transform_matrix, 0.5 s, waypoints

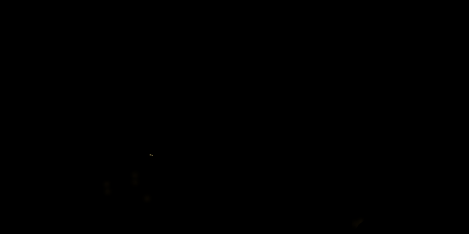R 455 -119 1367, -28 95 -13, 95 25 -20, 126, tips 0 -73 123, 72 0 123, 0 72 123, -72 0 123. L 328 558 1208, 15 94 31, 7 -32 94, 6, tips 0 0 123, 20 0 91, 0 -19 91, -19 0 91. Camera 1008 587 2437, -44 -22 -87, -39 92 -4
right matrix: 0.159 0.948 -0.276 0.455 0.180 0.247 0.952 -0.119 0.971 -0.201 -0.131 1.367; gripper: 0.126; thumb: 0.000 -0.073 0.123; index: 0.072 0.000 0.123; middle: 0.000 0.072 0.123; ring: -0.072 0.000 0.123
left matrix: -0.987 0.071 0.146 0.328 0.115 -0.324 0.939 0.558 0.114 0.943 0.311 1.208; gripper: 0.006; thumb: 0.000 0.000 0.123; index: 0.020 0.000 0.091; middle: 0.000 -0.019 0.091; ring: -0.019 0.000 0.091

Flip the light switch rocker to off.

done
